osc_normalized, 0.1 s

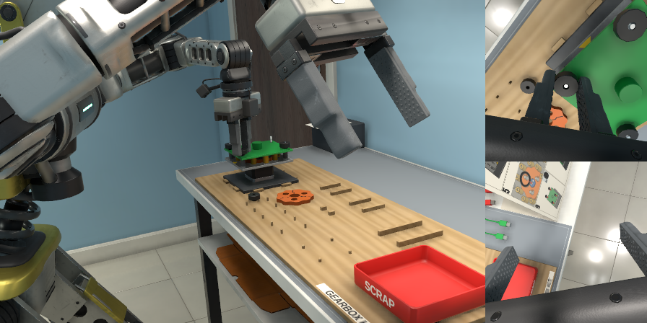R 470 -514 289, 37 -41 -83, -74 -67 0, 110. L 395 175 107, 0 0 -100, 68 73 0, 24. Base. Camera 328 -906 378, 6 96 -27, 99 -8 -8

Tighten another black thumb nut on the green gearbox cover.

[0.000, 0.000, 0.000, 0.000, 0.000, 0.000, -1.00, 0.000, 0.000, 0.000, 0.000, 0.000, 0.000, 0.75, 0.000, 0.000, 0.000]
